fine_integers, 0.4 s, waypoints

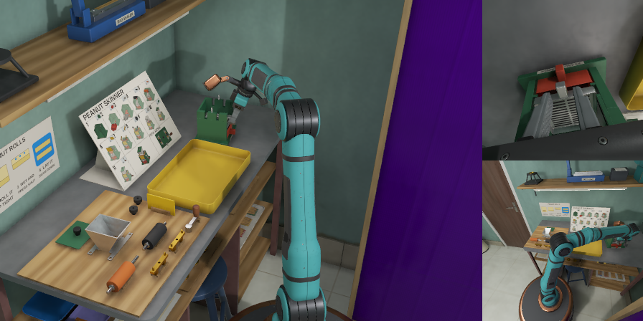R 790 260 91, 5 34 -94, -99 15 0, 30. Base. Camera -1182 163 1146, 84 3 -54, 5 -100 2
78985,26011,9140,-18586,21714,3259,2998,0,0,0

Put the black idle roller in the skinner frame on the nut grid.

74169,26821,16893,-17355,23156,3316,2998,13,-14,-1
